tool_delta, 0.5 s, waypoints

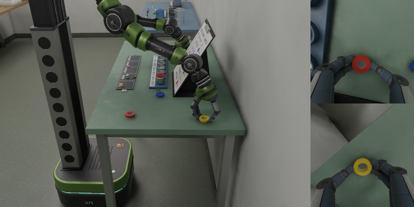R 194 636 1000, 0 100 0, -82 0 57, 35, tips 0 -27 146, 12 26 147, -12 25 147. L 149 638 1636, 0 100 0, 99 0 17, 36, tips 0 26 145, 12 -27 146, -12 -27 146. Base. Camera 655, -1 49 87, 100 2 0

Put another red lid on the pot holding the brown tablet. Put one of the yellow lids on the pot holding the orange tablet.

R509525446500499516483t500510497i500493498m500494498 L499482448500500500484t500492498i500506499m500506499 B500500500
